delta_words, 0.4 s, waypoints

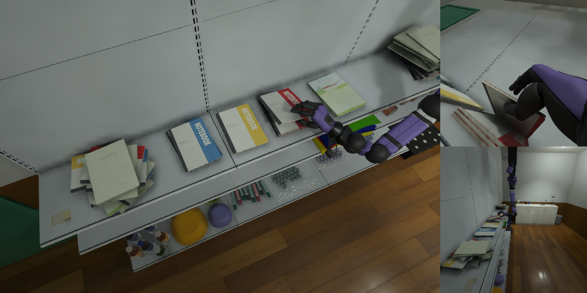R 256 727 551, -77 36 52, -31 -93 19, 28, tips 15 25 122, 21 69 124, 6 67 123, -13 65 120, -27 66 108. Base. Camera 815, -4 87 50, 100 5 0

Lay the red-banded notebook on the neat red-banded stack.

R left 2 down 22 near 3 tipnear 8 tipright 11 open 17t500489498i500504499m499507499r500509500l500509499 B500500500
